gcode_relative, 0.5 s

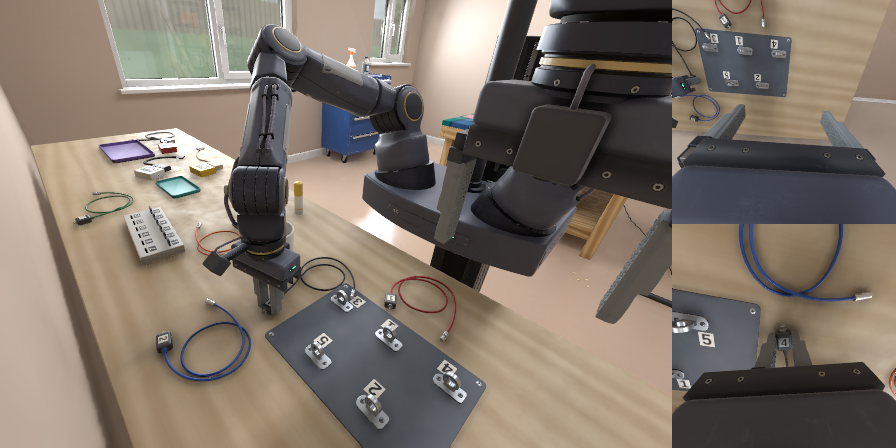R 549 -74 20, 0 0 -100, 27 -96 0, 21. L 514 249 292, 0 0 -100, 0 100 0, 110. Base. Camera 751 281 426, -61 -60 -51, -72 69 5

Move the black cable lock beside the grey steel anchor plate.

T1 G91 G1 X1.5 Y0.4 Z-1.3 A0.0 B-0.1 C-0.8 S37.7
